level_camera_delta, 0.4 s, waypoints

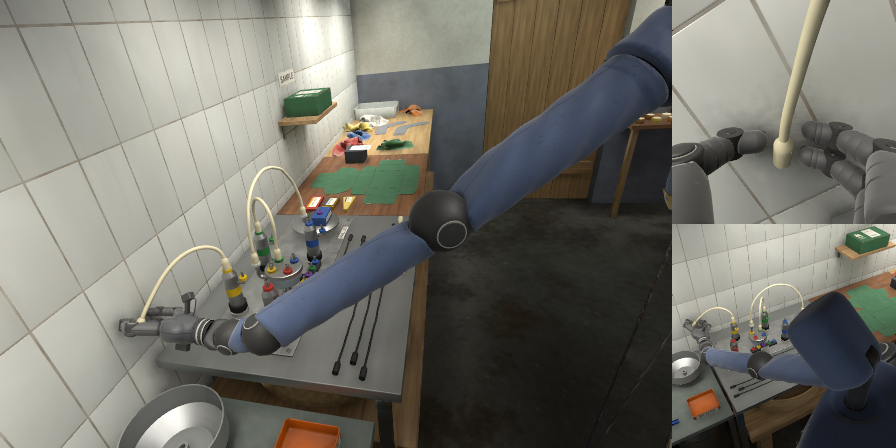R -551 566 682, -96 -3 29, 23 54 81, 33, tips 0 -29 159, 15 27 160, -15 27 160. Base. Camera 701, -5 47 88, 99 12 0

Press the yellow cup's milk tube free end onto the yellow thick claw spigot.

R500500500500500500487t500506500i500492500m500492500 B501500500
